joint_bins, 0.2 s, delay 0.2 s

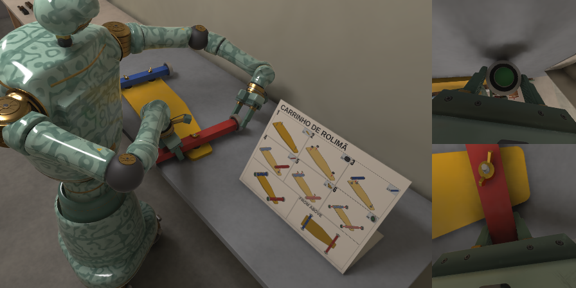R joints 89 5 -101 112 -147 89 33, 370 86 817, 18 24 -96, 79 -61 0, 37. L joints 89 50 -97 60 -73 102 14, 531 296 844, -25 -69 -68, 75 -58 31, 67. Torso joints 250. Base. Camera 782 -695 1648, -24 70 -67, 94 33 1

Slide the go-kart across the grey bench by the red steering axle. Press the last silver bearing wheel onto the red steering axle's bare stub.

128 126 128 125 129 127 127 3 127 128 128 130 128 126 130 133 128 128 128 128
